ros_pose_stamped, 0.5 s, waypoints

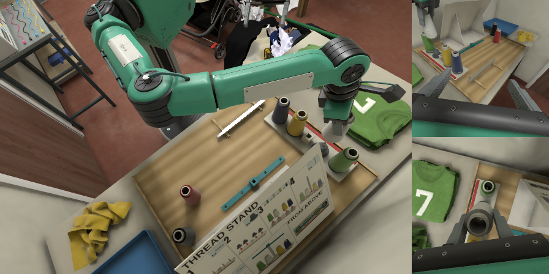R 797 -214 221, 33 1 -94, 5 -100 0, 47. L 471 41 253, 22 -88 -41, -98 -21 -7, 110. Camera 704 -587 769, -35 30 -89, 86 49 -17
right_pose: {position: {x: 0.7969, y: -0.2141, z: 0.2207}, orientation: {x: -0.985, y: -0.022, z: -0.168, w: 0.003}}
right_gripper: {position: 0.0467}
left_pose: {position: {x: 0.4712, y: 0.0407, z: 0.2530}, orientation: {x: 0.643, y: -0.541, z: 0.439, w: 0.319}}
left_gripper: {position: 0.1100}

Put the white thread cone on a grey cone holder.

right_pose: {position: {x: 0.7994, y: -0.2129, z: 0.1622}, orientation: {x: -0.986, y: -0.017, z: -0.167, w: 0.016}}
right_gripper: {position: 0.0367}
left_pose: {position: {x: 0.4711, y: 0.0407, z: 0.2531}, orientation: {x: 0.642, y: -0.541, z: 0.440, w: 0.318}}
